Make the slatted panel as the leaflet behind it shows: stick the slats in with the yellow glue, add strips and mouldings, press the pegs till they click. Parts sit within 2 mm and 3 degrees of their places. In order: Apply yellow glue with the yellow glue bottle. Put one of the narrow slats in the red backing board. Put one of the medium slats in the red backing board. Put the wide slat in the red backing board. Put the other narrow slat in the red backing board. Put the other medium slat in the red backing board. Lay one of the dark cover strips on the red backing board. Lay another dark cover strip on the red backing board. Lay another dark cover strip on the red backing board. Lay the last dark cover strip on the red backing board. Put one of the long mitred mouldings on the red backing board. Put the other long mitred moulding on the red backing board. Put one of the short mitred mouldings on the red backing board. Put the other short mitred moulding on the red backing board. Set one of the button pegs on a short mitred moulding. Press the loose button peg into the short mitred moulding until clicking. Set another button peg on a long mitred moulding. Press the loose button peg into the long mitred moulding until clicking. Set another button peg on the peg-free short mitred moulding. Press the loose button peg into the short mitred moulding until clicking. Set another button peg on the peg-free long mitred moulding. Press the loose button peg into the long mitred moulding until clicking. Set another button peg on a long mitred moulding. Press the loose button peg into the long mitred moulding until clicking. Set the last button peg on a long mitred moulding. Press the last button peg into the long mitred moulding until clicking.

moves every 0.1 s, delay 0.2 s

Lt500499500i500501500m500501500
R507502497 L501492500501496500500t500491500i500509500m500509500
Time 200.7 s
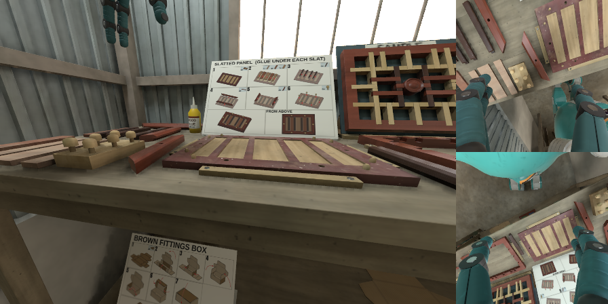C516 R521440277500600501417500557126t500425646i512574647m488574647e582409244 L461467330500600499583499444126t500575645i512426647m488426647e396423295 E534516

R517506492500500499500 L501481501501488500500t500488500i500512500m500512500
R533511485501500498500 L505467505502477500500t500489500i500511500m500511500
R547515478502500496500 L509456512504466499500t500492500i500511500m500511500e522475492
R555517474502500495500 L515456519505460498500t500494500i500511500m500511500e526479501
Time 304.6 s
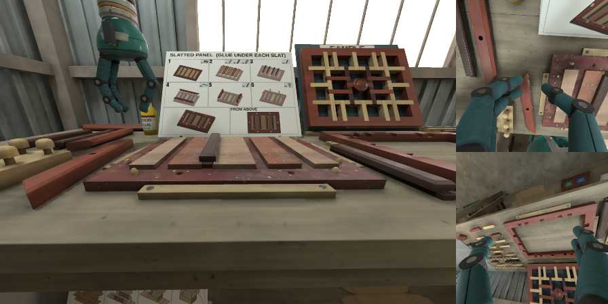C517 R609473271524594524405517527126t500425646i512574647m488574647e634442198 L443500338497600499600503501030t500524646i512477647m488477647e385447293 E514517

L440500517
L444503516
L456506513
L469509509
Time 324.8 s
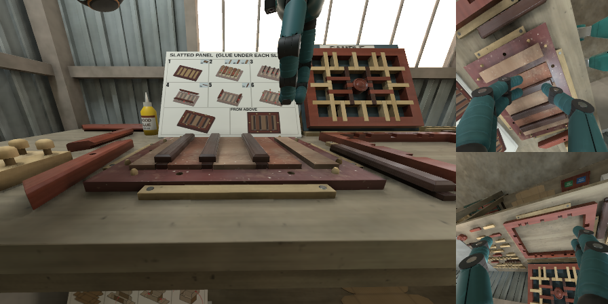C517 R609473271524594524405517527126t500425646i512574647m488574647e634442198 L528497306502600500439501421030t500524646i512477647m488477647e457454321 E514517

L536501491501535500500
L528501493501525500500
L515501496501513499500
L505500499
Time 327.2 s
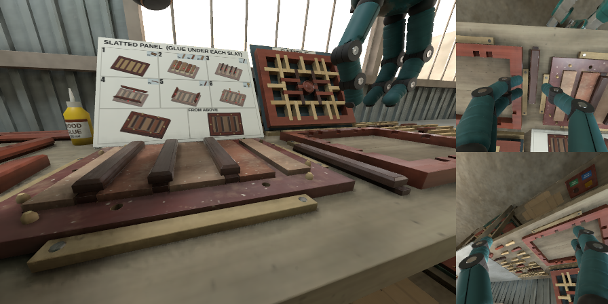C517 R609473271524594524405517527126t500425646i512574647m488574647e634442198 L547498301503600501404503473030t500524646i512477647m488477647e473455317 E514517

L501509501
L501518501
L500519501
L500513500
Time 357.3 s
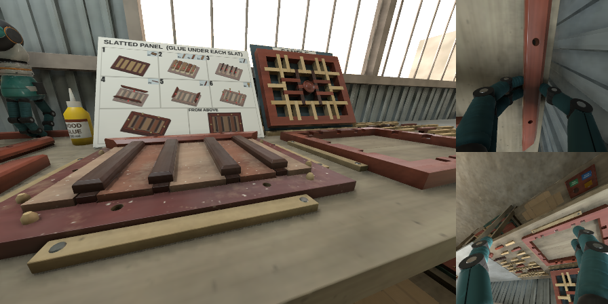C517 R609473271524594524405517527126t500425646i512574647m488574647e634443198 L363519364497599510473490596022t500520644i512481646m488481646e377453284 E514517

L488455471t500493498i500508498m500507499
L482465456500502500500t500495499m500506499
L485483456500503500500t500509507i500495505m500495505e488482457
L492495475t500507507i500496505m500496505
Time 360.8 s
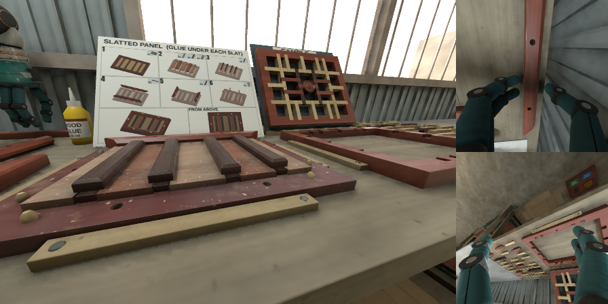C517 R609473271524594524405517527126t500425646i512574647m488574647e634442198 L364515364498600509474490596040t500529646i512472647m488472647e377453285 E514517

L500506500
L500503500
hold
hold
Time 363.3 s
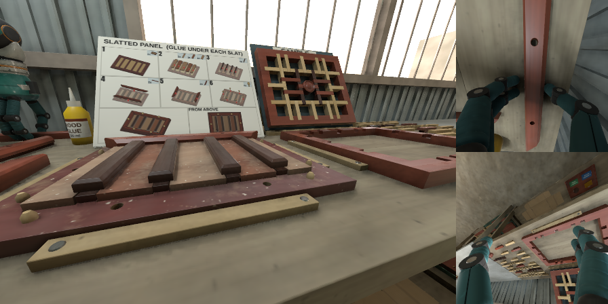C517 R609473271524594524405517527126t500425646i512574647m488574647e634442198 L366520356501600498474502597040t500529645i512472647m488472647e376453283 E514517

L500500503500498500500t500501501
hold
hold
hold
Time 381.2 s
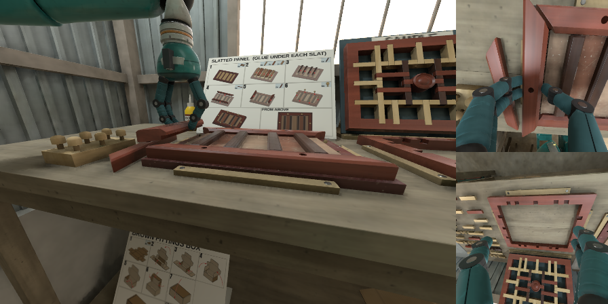C517 R609473271524594524405517527126t500425646i512574647m488574647e634443198 L477511336498600501597502476026t500523645i512479646m488479646e407464314 E514517

L505508499
L503505499
L502502499
L501501500
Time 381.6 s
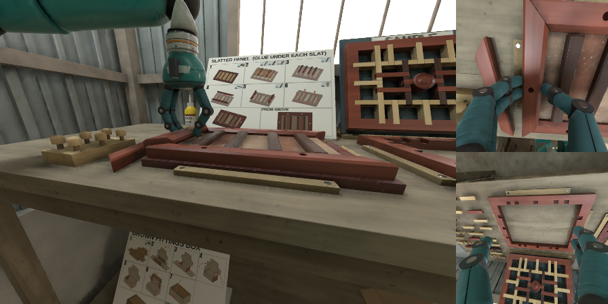C517 R609473271524594524405517527126t500425646i512574647m488574647e634442198 L479515335498600501597502476026t500523645i512479646m488479646e409465315 E514517

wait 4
Lt500489497i500509498m500508498
Lt500501500i500501500m500501500
Lt500501500i500499500m500499500
Lt500502500i500497500m500497500
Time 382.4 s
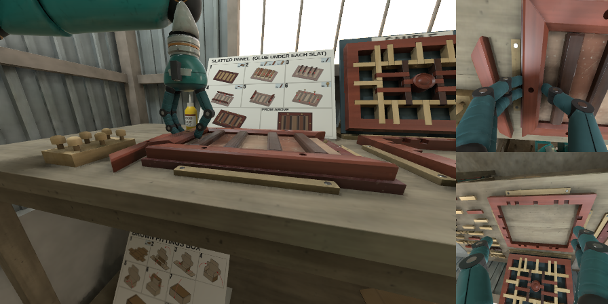C517 R609473271524594524405517527126t500425646i512574647m488574647e634442198 L480515335498600501597502476028t500524645i512479647m488479647e409466315 E514517

Lt500502500i500497500m500497500
hold
Li500497500m500498500
Lm500498500
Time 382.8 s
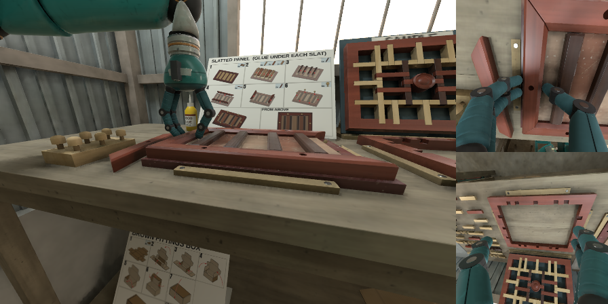C517 R609473271524594524405517527126t500425646i512574647m488574647e634443198 L480515335498600501597502476035t500527645i512475647m488475647e409466315 E514517

hold
Lt500501500
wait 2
L498486500t500502500i500499500m500498500
L493471501500499500500
L476464505500495500500i500499500
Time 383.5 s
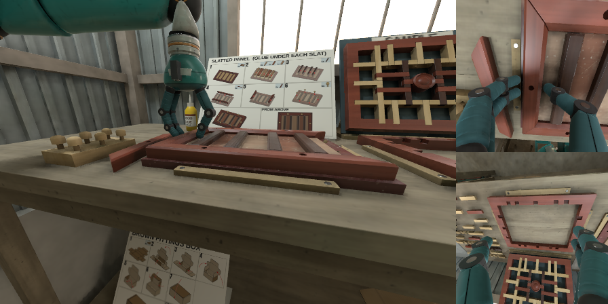C517 R609473271524594524405517527126t500425646i512574647m488574647e634442198 L479513335498600501597502476038t500528645i512473647m488473647e409465315 E514517

L460468509500491500500
L458484510500490500500
L465500508500493500500
L480510504499496500500e485499490
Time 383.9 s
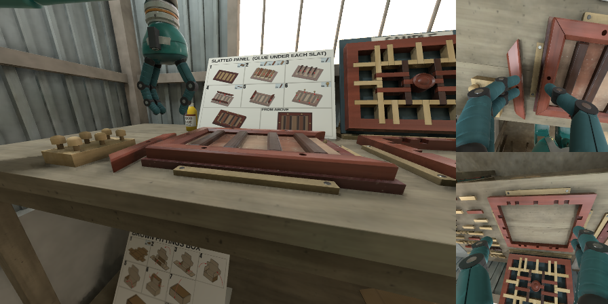C517 R609473271524594524405517527126t500425646i512574647m488574647e634443198 L466501339498600501599502486040t500529645i512473647m488472647e400459309 E514517

L493512501e494500496
L499509500
L500505500
hold
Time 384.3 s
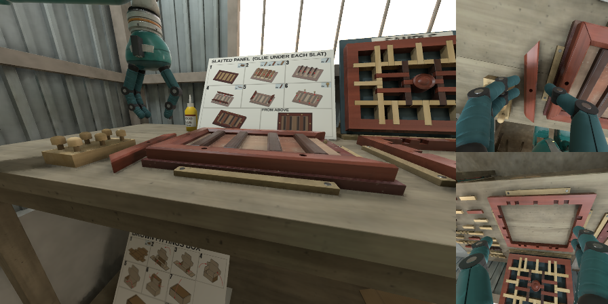C517 R609473271524594524405517527126t500425646i512574647m488574647e634443198 L461505340498600500599502490040t500529645i512472647m488472647e395459306 E514517

hold
hold
L499511502501499500500
L498522503
L497528502500499500500
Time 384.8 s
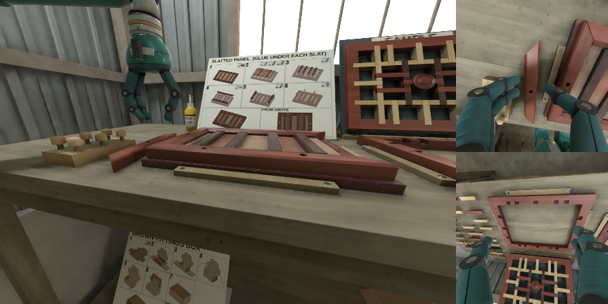C517 R609473271524594524405517527126t500425646i512574647m488574647e634442198 L461506340498600500599502490040t500529645i512472647m488472647e395459306 E514517

L499527501500499500500
L500521500
L500513500
L500506500
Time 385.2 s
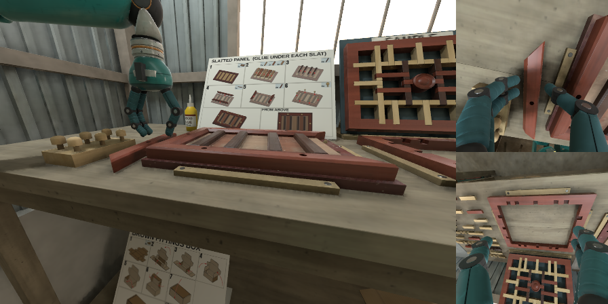C517 R609473271524594524405517527126t500425646i512574647m488574647e634442198 L460518341498600500600502491040t500529645i512472647m488472647e394464306 E514517

L500503500
hold
hold
hold
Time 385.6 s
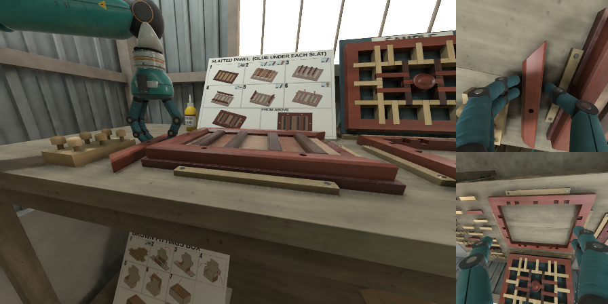C517 R609473271524594524405517527126t500425646i512574647m488574647e634443198 L460520341498600500600502491040t500529645i512472647m488472647e394464306 E514517

Lt500495500i500506500m500505500
hold
Lt500495500i500506500m500505500
Lt500495500i500506500m500505500
Lt500499500i500501500m500505500
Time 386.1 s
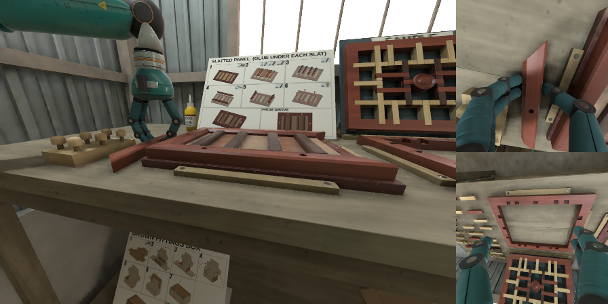C517 R609473271524594524405517527126t500425646i512574647m488574647e634443198 L460520341498600500600502491030t500524646i512478647m488477647e394464306 E514517

Lt500499499i500502499m500501499
Lt500491497i500508497m500506498
L500501500t500482494i500514495m500512496
Lt500477491i500517494m500516494
Li500517494
Li500518494m500516495
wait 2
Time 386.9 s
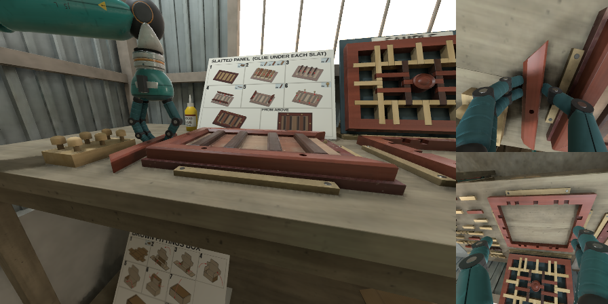C517 R609473271524594524405517527126t500425646i512574647m488574647e634443198 L460520341498600500600502491026t500522645i512479647m488479646e394464306 E514517

L501487500
L505474500
L520464497500501500500
L538462494500502500500
L552470493500502500500e542492525
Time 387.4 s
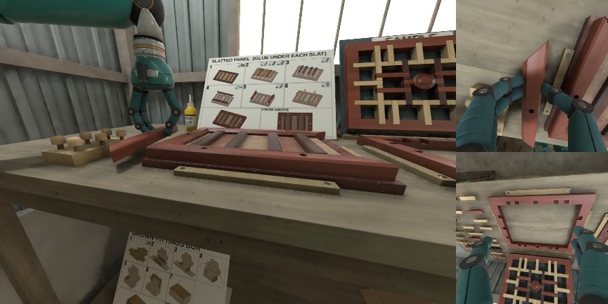C517 R609473271524594524405517527126t500425646i512574647m488574647e634443198 L464511340498600501600502491026t500522645i512479646m488479647e397462308 E514517

L560483493500502500500e548495525
L564492491500503499500e552492522
L564498491499503499500e555490518
L564501491500503500500
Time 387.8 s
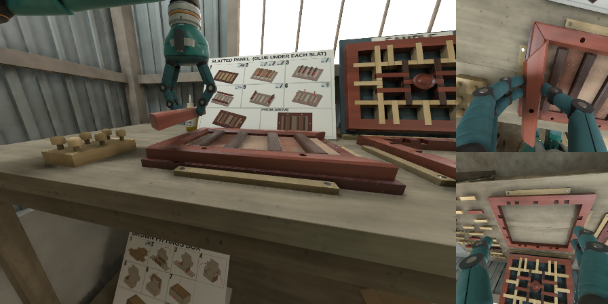C517 R609473271524594524405517527126t500425646i512574647m488574647e634442198 L488502337498600501599502487026t500522645i512479646m488479647e417459318 E514517

L564502491500503499500
L564503491500503499500
L564503491500503499500
L564504491500503499500
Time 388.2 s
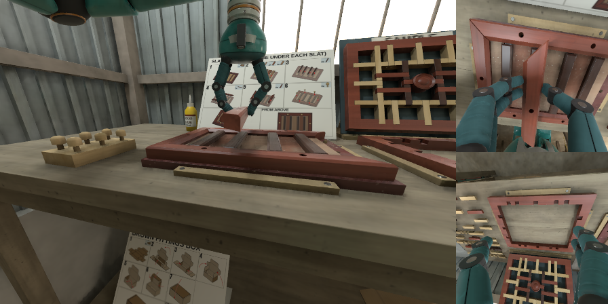C517 R609473271524594524405517527126t500425646i512574647m488574647e634442198 L515503333498600500599502483026t500522645i512479646m488479647e443458323 E514517

L563504491500503499500
L560506492500503499500
L555507493
L544508494501502499500
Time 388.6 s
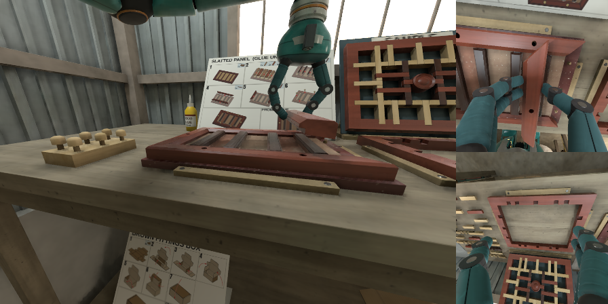C517 R609473271524594524405517527126t500425646i512574647m488574647e634442198 L542505328499600500598501478026t500522645i512479646m488479647e469458319 E514517

L532509496
L518509498
L508508500
L502505500
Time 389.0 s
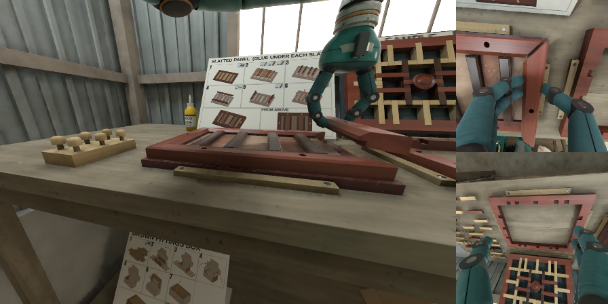C517 R609473271524594524405517527126t500425646i512574647m488574647e633443198 L557509326499600500597501477026t500522645i512479646m488479647e484459312 E514517

L500503500
L500501500
Lm500517494
L500500500
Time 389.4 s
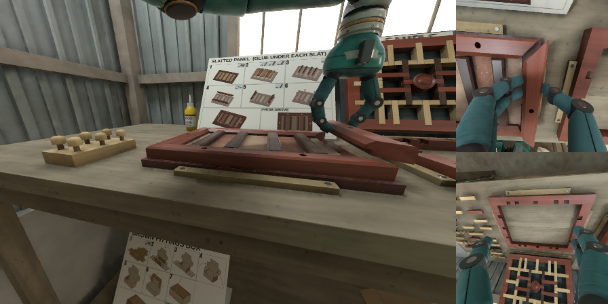C517 R609473271524594524405517527126t500425646i512574647m488574647e634443198 L558511326500600501597501477026t500522645i512479646m488479647e484460312 E514517

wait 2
L497506501498500501500
L494511502497500502500
L494511501
L496507501499500501500
L497505501
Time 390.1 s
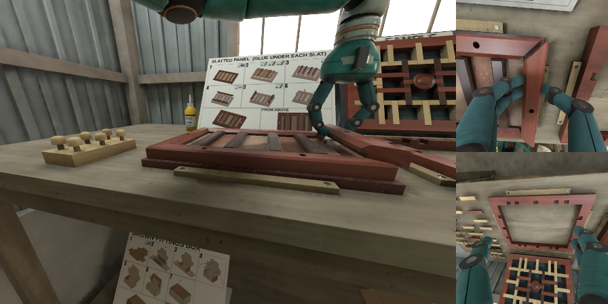C517 R609473271524594524405517527126t500425646i512574647m488574647e634442198 L556514327498600498597502477026t500522645i512479646m488479647e484462313 E514517

hold
L499501500
L500500500
hold
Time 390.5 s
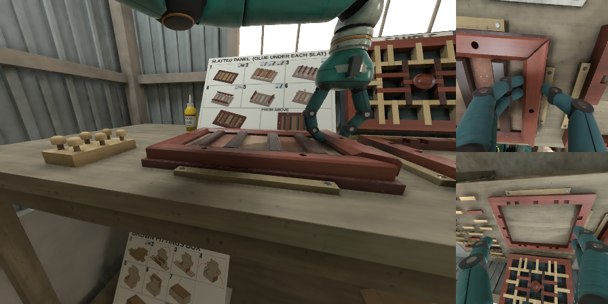C517 R609473271524594524405517527126t500425646i512574647m488574647e634443198 L555516327497600498597502477026t500522645i512479646m488479647e483463313 E514517

hold
hold
L499500500
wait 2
L500501500
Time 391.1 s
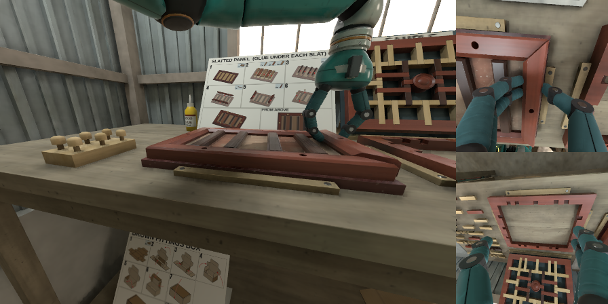C517 R609473271524594524405517527126t500425646i512574647m488574647e634443198 L555516327497600498597502477026t500522645i512479646m488479647e483463313 E514517

hold
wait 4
Lt500489496i500509497m500509497
Lt500501500i500501500m500501500
Lt500501500i500499500m500499500
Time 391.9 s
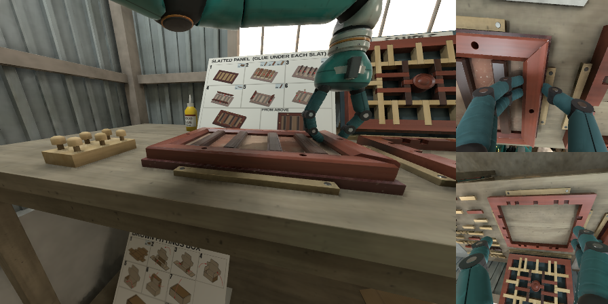C517 R609473271524594524405517527126t500425646i512574647m488574647e634443198 L555516327497600498597502477026t500522645i512479646m488479647e483463313 E514517

Lt500502500i500497500m500497500
Lt500502500i500496500m500496500
hold
Li500497500
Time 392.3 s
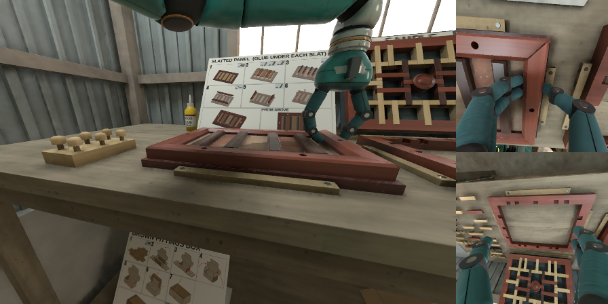C517 R609473271524594524405517527126t500425646i512574647m488574647e634443198 L555516327497600498597502477032t500525645i512477647m488477647e483463313 E514517

Lm500499500
Lt500501500
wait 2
L498487500
L494473499
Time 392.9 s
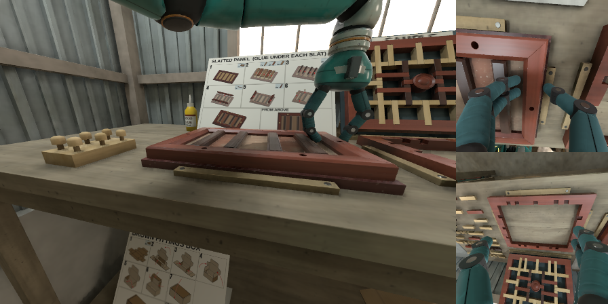C517 R609473271524594524405517527126t500425646i512574647m488574647e634443198 L555516327497600498597502477037t500527645i512474647m488474647e483463313 E514517

L479462497501500501500
L462459494e462472513
L447468493501500501500e448474516
L438480491500501502500e440482514
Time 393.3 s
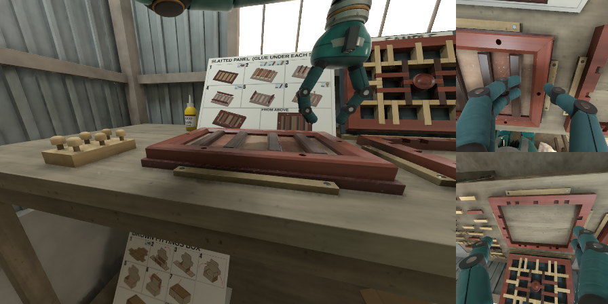C517 R609473271524594524405517527126t500425646i512574647m488574647e633443198 L546502326497600499597503477037t500527645i512474647m488474647e474455316 E514517

Re499498499 L435490490500501502500e437482509
L434494489500501502500e435483503
L432499489500500503500
L433500490500500503500
